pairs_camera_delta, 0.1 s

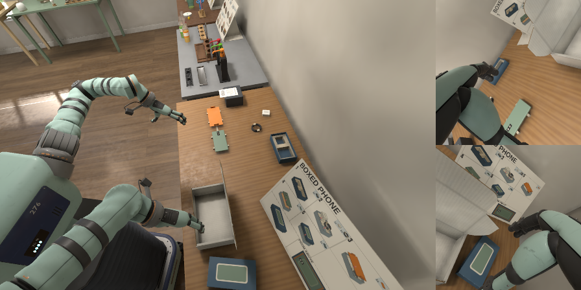R -95 232 588, 9 60 79, 98 7 -17, 81, tips 13 -10 103, 18 89 104, 3 90 105. L -207 -89 858, 9 60 79, -98 -7 17, 81, tips 12 31 89, 18 -110 90, 3 -111 91. Base. Camera 1692, -9 -60 -79

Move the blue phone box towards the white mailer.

R: position x=+0 y=+1 z=-1 rotation rx=+0.0 ry=-0.1 rz=+0.1 | L: position x=+0 y=+1 z=-2 thumb thumb_x=-1 thumb_y=+0 thumb_z=+0 index index_x=+0 index_y=+0 index_z=+0 middle middle_x=+0 middle_y=+0 middle_z=+0 | base forward=-4 left=+12 turn_left=-1.1
